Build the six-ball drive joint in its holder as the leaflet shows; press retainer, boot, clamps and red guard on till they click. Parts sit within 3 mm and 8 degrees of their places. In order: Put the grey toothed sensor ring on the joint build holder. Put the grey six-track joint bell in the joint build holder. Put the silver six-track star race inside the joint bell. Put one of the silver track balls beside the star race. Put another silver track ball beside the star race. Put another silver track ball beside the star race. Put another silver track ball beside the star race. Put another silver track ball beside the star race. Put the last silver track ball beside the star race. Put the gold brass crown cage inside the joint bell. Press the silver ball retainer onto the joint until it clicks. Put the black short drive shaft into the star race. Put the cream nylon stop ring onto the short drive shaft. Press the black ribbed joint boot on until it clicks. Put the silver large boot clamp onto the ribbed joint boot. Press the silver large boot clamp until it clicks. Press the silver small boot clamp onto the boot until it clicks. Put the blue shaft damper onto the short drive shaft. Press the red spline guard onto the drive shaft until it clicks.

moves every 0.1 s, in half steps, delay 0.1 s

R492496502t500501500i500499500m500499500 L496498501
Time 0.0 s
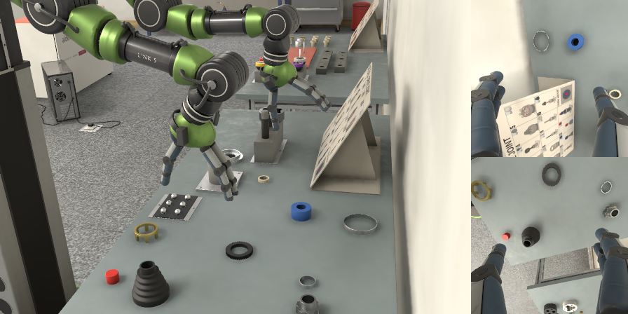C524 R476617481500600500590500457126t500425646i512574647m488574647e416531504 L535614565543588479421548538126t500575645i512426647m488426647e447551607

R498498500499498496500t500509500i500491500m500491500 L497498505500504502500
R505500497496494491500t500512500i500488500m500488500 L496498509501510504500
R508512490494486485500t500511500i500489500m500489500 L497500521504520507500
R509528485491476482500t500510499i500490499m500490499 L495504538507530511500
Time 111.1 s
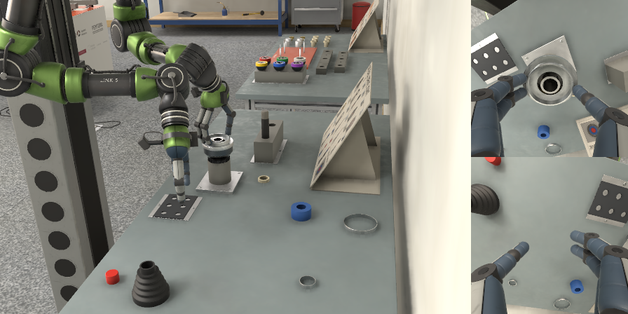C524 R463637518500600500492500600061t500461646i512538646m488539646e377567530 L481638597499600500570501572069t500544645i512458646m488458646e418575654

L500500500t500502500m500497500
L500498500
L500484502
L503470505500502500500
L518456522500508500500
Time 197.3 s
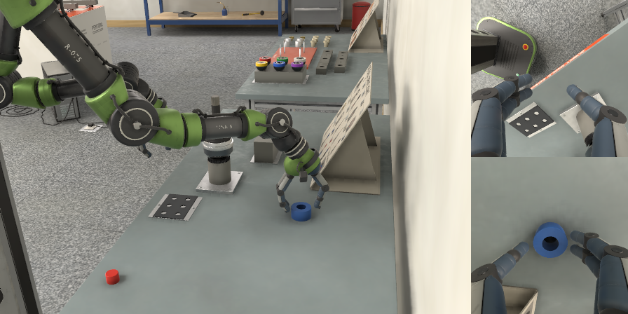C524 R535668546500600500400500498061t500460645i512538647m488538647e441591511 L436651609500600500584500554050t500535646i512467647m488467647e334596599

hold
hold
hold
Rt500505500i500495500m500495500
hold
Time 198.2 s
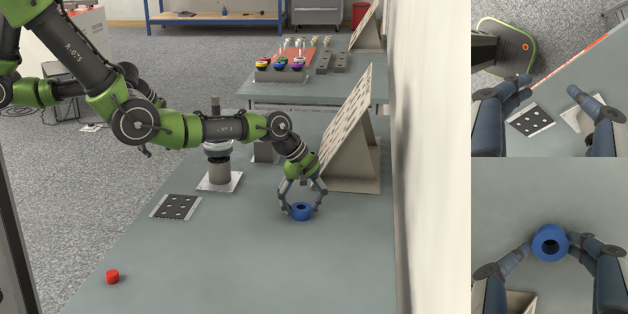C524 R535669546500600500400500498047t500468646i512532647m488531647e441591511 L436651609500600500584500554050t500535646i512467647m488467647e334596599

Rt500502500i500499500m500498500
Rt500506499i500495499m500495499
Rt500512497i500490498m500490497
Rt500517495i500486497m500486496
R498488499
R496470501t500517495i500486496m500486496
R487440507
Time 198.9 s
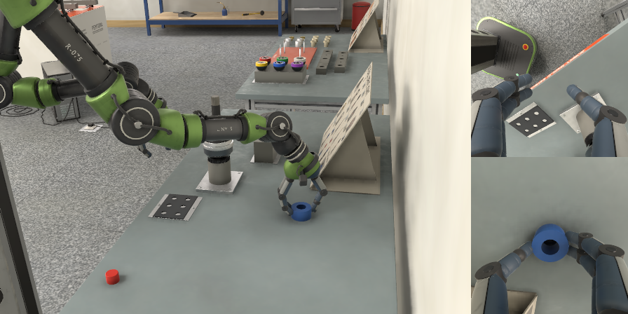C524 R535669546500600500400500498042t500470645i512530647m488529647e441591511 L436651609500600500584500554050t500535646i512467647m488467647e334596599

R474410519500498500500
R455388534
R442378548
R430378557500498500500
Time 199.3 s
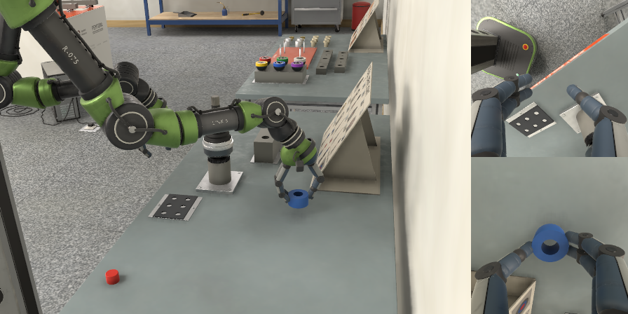C524 R533659548500600500400500498042t500470645i512530646m488529647e437593510 L436651609500600500584500554050t500535646i512467647m488467647e334596599

R427380562
R424382565500496502500
R424384567
R425384569499496502500
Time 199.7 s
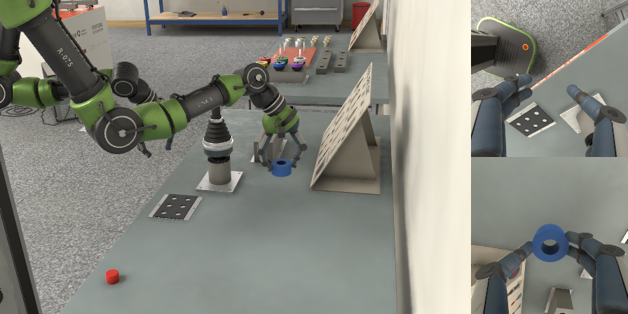C524 R521638559501600500400501497042t500470645i512530646m488529647e430596512 L436651609500600500584500554050t500535646i512467647m488467647e334596599

R429382570
R432382573500496500500
R432382575500496502500
R429386578500496502500
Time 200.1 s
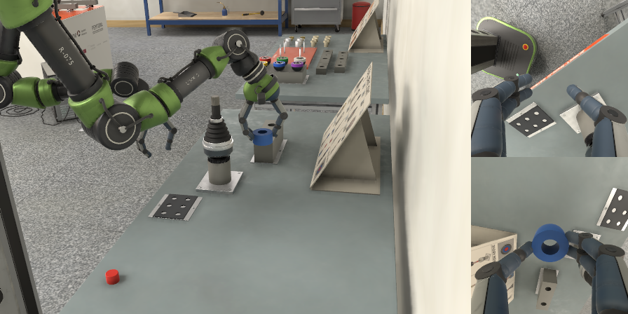C524 R511623568501600500400501495042t500470645i512530646m488529647e429595516 L436651609500600500584500554050t500535646i512467647m488467647e335596599

R426390581500496502500
R420398584
R412408586500496500500
R409424587500496500500
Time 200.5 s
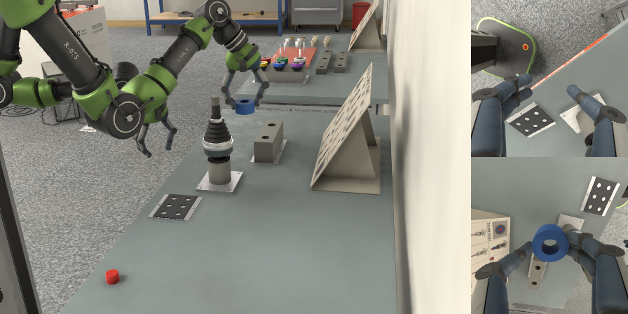C524 R500606580500600500400500493042t500470645i512530646m488529647e430592524 L436651609500600500584500554050t500535646i512467647m488467647e335596599

R406446586500494500500
R417472573
R437500553
R460514531
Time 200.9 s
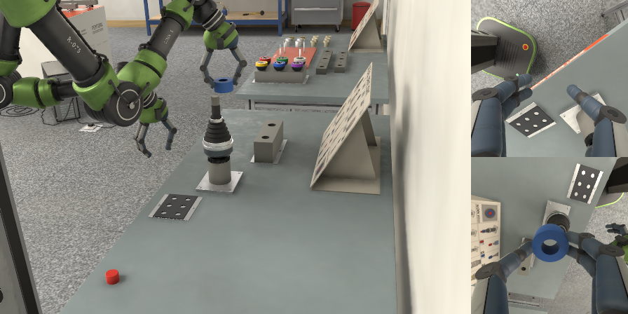C524 R485597595501600500400501490042t500470645i512530646m488529647e426589534 L436651609500600500584500554050t500535646i512467647m488467647e335596599

hold
hold
hold
hold
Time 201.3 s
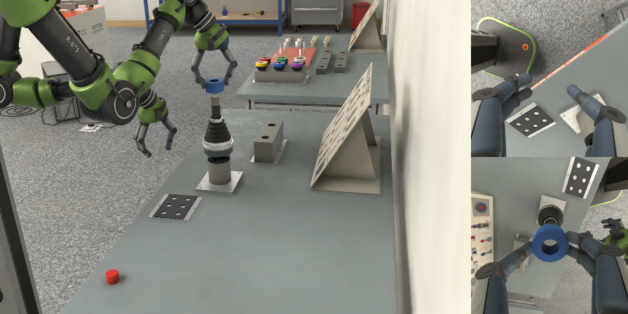C524 R482599598500600500401500490042t500470645i512530646m488529647e425589534 L436651609500600500584500554050t500535646i512467647m488467647e335596599

hold
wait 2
R499496494
hold
hold
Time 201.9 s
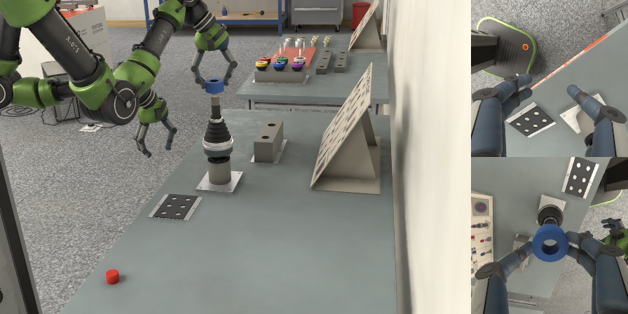C524 R482599598500600500401500490042t500470645i512530646m488529647e425589534 L436651609500600500584500554050t500535646i512467647m488467647e335596599

R497498497
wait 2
R498510499
R496522501
R496534501
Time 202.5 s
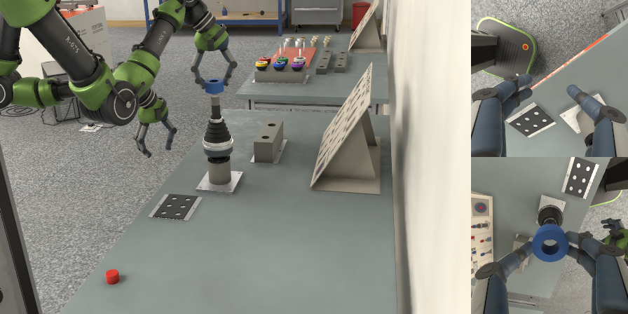C524 R482599598500600500401500490042t500470645i512530646m488529647e425590534 L436651609500600500584500554050t500535646i512467647m488467647e335596599

R496542499
R497560497
R497576497
R497574497
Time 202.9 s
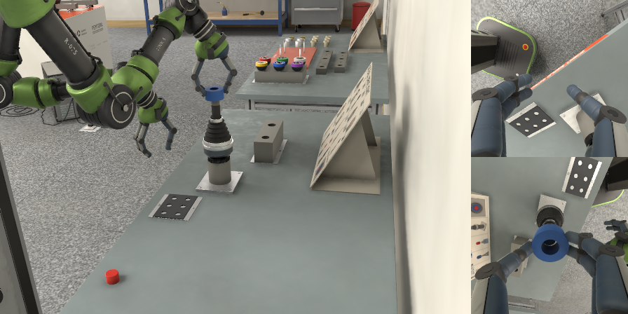C524 R481606598500600500401500490042t500470645i512530646m488529647e423591532 L436651609500600500584500554050t500535646i512467647m488467647e335596599

R497562497
R498538499
hold
hold
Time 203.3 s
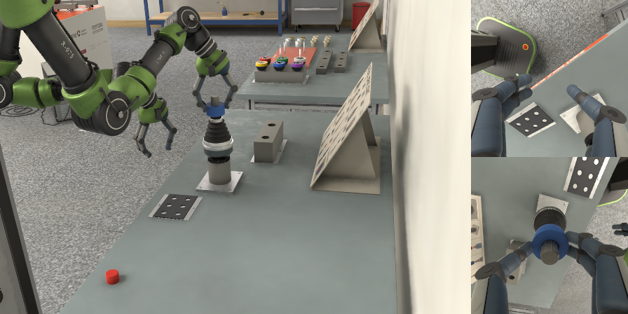C524 R481617598500600500401500490042t500470645i512530646m488529647e421593528 L436651609500600500584500554050t500535646i512467647m488467647e335596599

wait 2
R500500498t500508498i500493499m500493499
Rt500501500i500500501m500500501
Rt500499500i500502500m500502500
Rt500497500i500503500m500503500
Rt500496500i500503499m500503499
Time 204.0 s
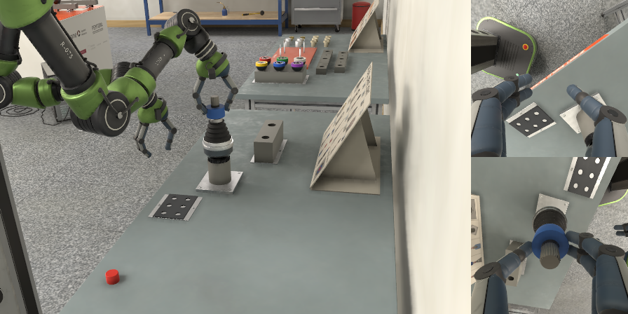C524 R481617598500600500401500490045t500469645i512532647m488530647e421593528 L436651609500600500584500554050t500535646i512467647m488467647e335596599

Rt500496500i500504500m500505500
Ri500502500
hold
R497490497
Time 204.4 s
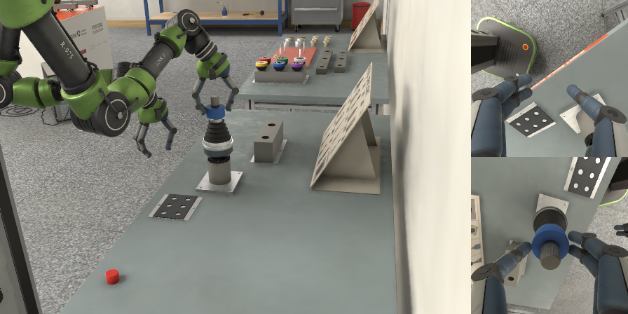C524 R481617598500600500401500490054t500464645i512535647m488535647e421593528 L436651609500600500584500554050t500535646i512467647m488467647e335596599

R499476494
R497472478500506500500
R494482450500512502500
R490502418499518502500
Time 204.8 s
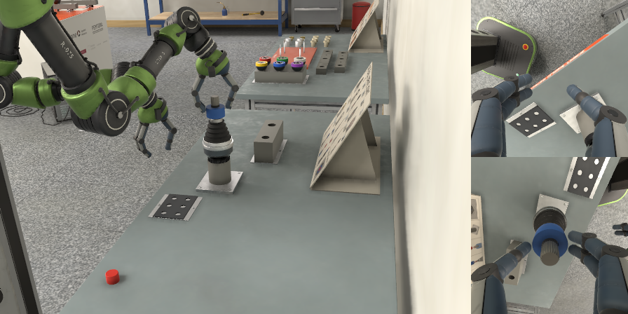C524 R481614597500600500400500491054t500464645i512535647m488536647e421594527 L436651609500600500584500554050t500535646i512467647m488467647e335596599

R484518388500522500500
R482532371500524500500
R477542361500524500500
R473548360498524500500
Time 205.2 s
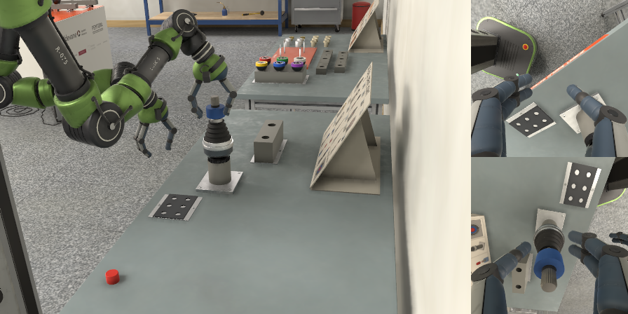C524 R479617581500600501400500502054t500464645i512535647m488536647e415599515 L436651609500600500584500554050t500535646i512467647m488467647e335596599

R470550363498522500500
R466552364498522500500
R460556368498522500500
R453558370498522500500
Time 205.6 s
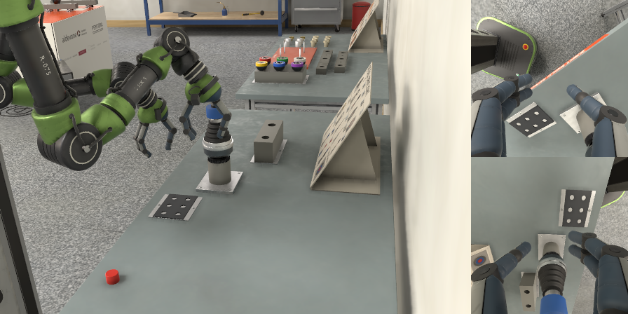C524 R475625560500600500401500514054t500464645i512535647m488536647e405603499 L436651609500600500584500554050t500535646i512467647m488467647e335596599

R445560374500522500500
R438560377500522500500
R433560383500522500500
R427560384498522500500
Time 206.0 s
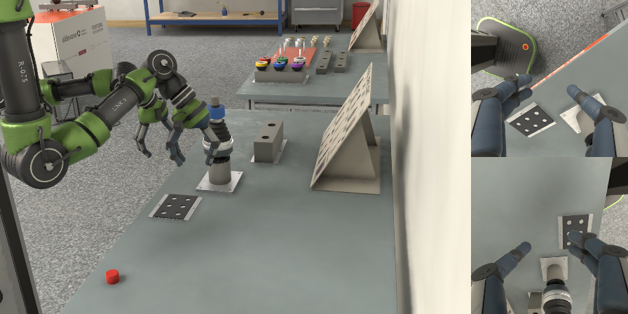C524 R468633543500600501403499525054t500464645i512535647m488536647e394603487 L436651609500600500584500554050t500535646i512467647m488467647e335596599

R422560388498522499500
R418558389498522499500
R417556391500522500500
R415552392500522500500
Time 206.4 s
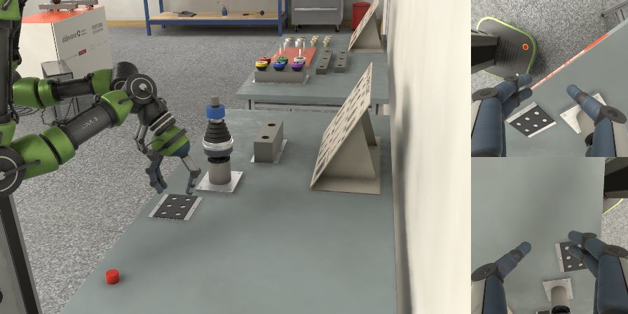C524 R457643525500600500407500536054t500464645i512535647m488536647e378599473 L436651609500600500584500554050t500535646i512467647m488467647e335596599

R413550392500522500500
R410548391500522500500
R412548390498524500500
R412546390498524500500
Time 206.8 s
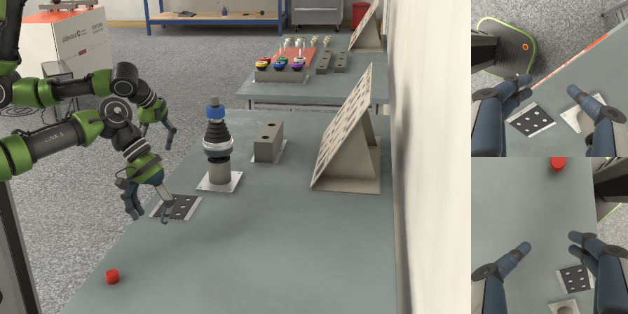C524 R444651508500600500412500547054t500464645i512535647m488536647e362590462 L436651609500600500584500554050t500535646i512467647m488467647e335596599

R415544394500526500500
R423538406500524500500
R438530427500520500500
R457520451
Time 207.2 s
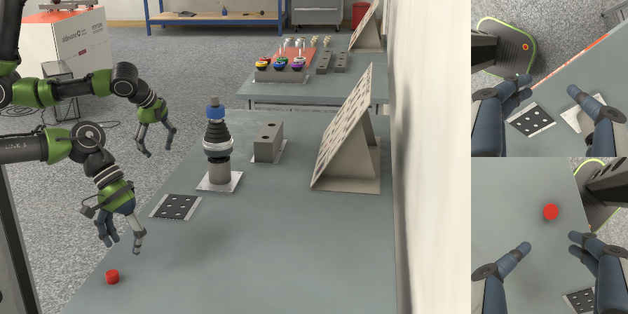C524 R429659490500600501420499559054t500464645i512535647m488536647e339577466 L435651609500600500584500554050t500535646i512467647m488467647e335596599

R477512473498508500500
hold
hold
R500500498500500500500
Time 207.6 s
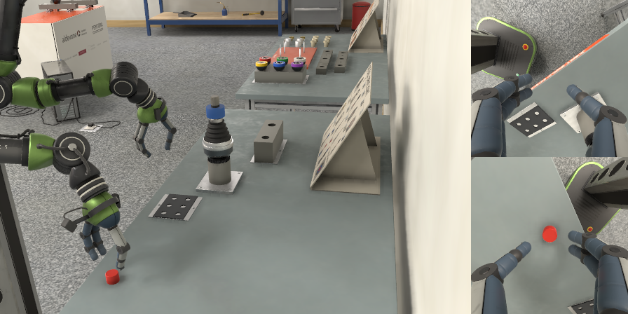C524 R425660486500600500422500563054t500464645i512535647m488536647e335575471 L435651609500600500584500554050t500535646i512467647m488467647e335596599

hold
hold
hold
R502512501t500505501i500495500m500495500
